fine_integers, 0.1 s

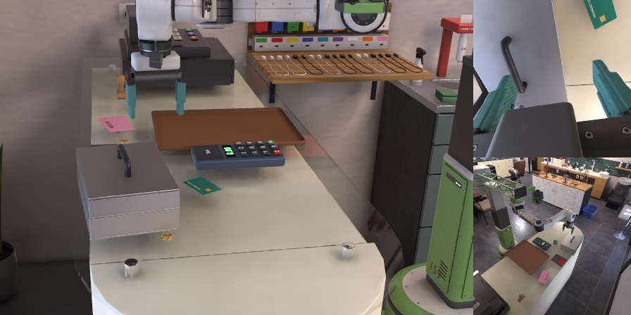R 866 228 1211, 0 0 -100, -99 -12 0, 94. Base. Camera 964 1565 1660, -19 -90 -38, -98 19 3
86575,22779,121075,23498,-20838,-4,9382,0,0,0

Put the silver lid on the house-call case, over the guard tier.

done
